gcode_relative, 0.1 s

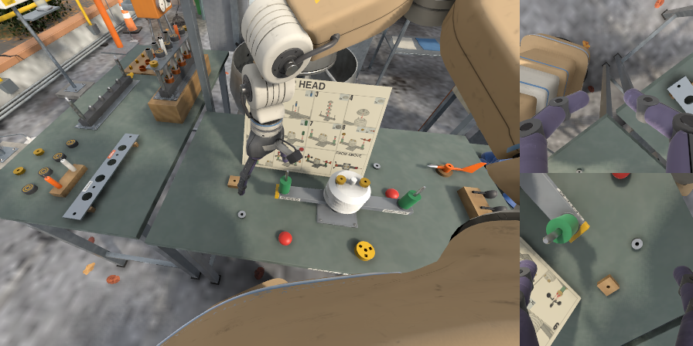R 362 -150 183, -1 0 -100, -34 94 0, 126, tips 0 -75 146, 0 73 147. L 317 414 265, 0 0 -100, 94 34 0, 33, tips 0 25 146, 0 -24 146. Base. Camera 85 -25 599, 55 -22 -81, -37 -93 0

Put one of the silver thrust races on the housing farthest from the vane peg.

T1 G91 G1 X-0.2 Y8.7 Z3.4 A0.0 B0.0 C0.0 S119.0
T1 M100 (thumb) 0.0 6.5 0.0
T1 M100 (index) 0.0 -6.2 0.1
T2 G91 G1 X0.0 Y-0.5 Z0.2 A0.0 B0.0 C0.0 S32.8
